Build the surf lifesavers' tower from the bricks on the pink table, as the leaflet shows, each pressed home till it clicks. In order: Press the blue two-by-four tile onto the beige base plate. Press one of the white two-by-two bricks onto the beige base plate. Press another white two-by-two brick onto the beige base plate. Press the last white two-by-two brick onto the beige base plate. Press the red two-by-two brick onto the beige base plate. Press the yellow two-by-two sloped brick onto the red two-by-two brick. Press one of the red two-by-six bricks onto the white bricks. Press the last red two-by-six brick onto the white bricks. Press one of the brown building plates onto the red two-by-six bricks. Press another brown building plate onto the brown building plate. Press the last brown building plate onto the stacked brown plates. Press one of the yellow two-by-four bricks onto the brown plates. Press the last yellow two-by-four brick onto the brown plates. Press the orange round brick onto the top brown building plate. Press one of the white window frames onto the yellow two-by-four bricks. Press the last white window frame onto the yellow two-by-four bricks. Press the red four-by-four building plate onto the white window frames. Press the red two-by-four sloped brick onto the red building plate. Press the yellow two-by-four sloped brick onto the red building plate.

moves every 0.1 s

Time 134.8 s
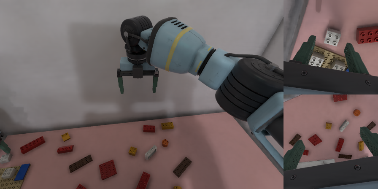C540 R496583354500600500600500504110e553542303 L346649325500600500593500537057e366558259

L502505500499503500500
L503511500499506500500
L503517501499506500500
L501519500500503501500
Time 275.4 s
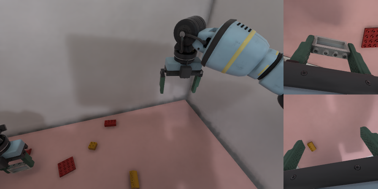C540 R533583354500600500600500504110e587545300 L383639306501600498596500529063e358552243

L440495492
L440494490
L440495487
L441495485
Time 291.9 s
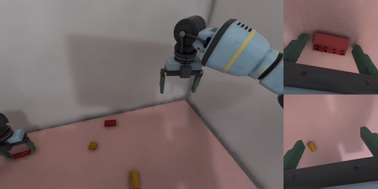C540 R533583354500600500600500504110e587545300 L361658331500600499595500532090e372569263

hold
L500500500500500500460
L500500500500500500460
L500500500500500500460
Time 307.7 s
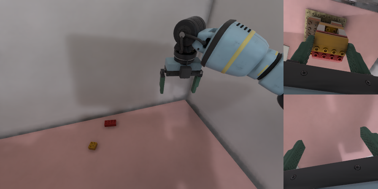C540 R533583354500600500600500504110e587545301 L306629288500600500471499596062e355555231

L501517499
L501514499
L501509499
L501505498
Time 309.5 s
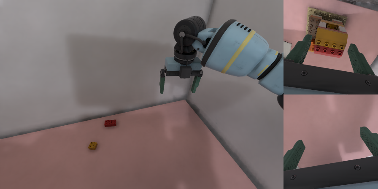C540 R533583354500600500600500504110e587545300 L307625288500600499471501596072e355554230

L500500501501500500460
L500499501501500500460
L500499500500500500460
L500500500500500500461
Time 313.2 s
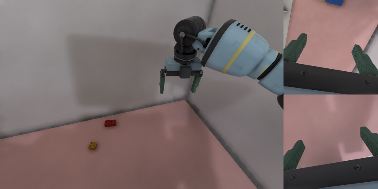C540 R533583354500600500600500504110e587545300 L349605304500600501471499596090e355550227

done
